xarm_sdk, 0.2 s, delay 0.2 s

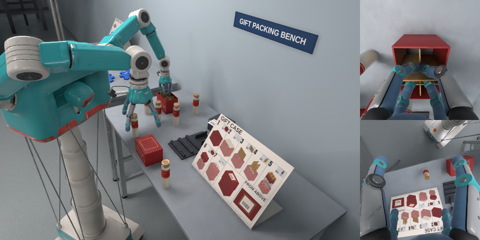R 468 -37 416, 0 0 -100, 0 100 0, 126, tips 0 -73 123, 72 0 123, 0 72 123, -72 0 123. L 144 662 111, 3 0 -100, -27 96 -1, 4, tips 0 8 124, 9 0 123, 0 -9 123, -8 0 124. Base. Camera 934 -639 916, -38 74 -56, 88 48 4
right.set_servo_cartesian([468.2, -36.8, 416.5, -180.0, -0.1, 180.0])
right.set_gripper_position(850)
right.move_thumb(0.0, -72.6, 123.2)
right.move_index(72.4, 0.0, 123.3)
right.move_middle(0.0, 72.4, 123.3)
right.move_ring(-72.4, 0.0, 123.3)
left.set_servo_cartesian([143.5, 662.2, 110.9, -179.5, 1.7, -164.1])
left.set_gripper_position(24)
left.move_thumb(0.0, 8.3, 123.7)
left.move_index(8.6, 0.0, 123.2)
left.move_middle(0.0, -8.7, 123.4)
left.move_ring(-8.4, 0.0, 124.1)
base.move(0.0, 0.0, 0.0)

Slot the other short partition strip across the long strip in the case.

right.set_servo_cartesian([468.2, -36.8, 416.5, -180.0, 0.0, 180.0])
right.move_thumb(0.0, -72.5, 123.2)
right.move_middle(0.0, 72.3, 123.3)
left.set_servo_cartesian([143.6, 662.2, 111.1, -179.5, 1.7, -164.1])
left.set_gripper_position(90)
left.move_thumb(0.0, 13.7, 123.9)
left.move_index(13.9, 0.0, 123.5)
left.move_middle(0.0, -14.1, 123.6)
left.move_ring(-13.9, 0.0, 124.5)
base.move(0.0, 0.1, 0.0)
